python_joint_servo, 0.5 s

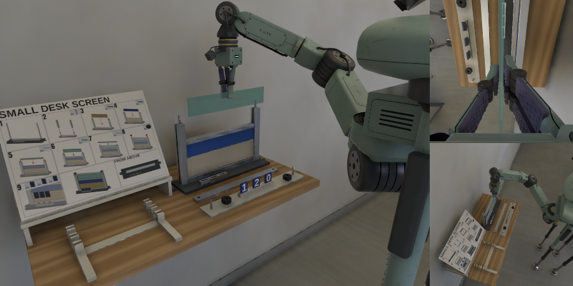R joints 41 116 -69 73 -68 115 -49, 747 4 1118, -1 1 -100, 100 0 -1, 5. Torso joints 611. Base. Camera -51 633 1310, 77 -54 -34, -59 -81 -3
arm.servo_j([0.721, 2.022, -1.212, 1.274, -1.186, 2.014, -0.848])
arm.gripper.move(0.005)
torso.move(0.611)
base.move(0.000, 0.000, 0.000)

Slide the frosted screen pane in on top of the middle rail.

arm.servo_j([0.614, 1.999, -1.289, 1.092, -1.273, 1.986, -0.968])
arm.gripper.move(0.000)
